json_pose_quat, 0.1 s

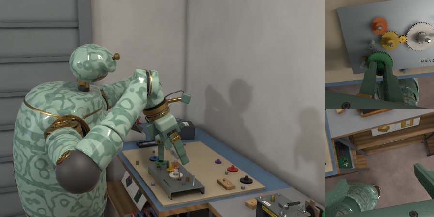R 399 -293 316, 39 14 -91, 34 -94 0, 110. L 358 214 107, 1 0 -100, 0 -100 0, 12. Base. Camera 361 -1271 680, 0 97 -24, 100 0 0
{"right": {"position": [0.399, -0.293, 0.316], "rotation": [0.035, -0.963, -0.169, -0.207], "gripper": 0.110}, "left": {"position": [0.358, 0.214, 0.107], "rotation": [0.001, 1.000, 0.002, 0.003], "gripper": 0.012}, "base": [0.000, 0.000, 0.000]}

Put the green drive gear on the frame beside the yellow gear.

{"left": {"position": [0.358, 0.213, 0.101], "rotation": [0.001, 1.000, 0.003, 0.002], "gripper": 0.000}}
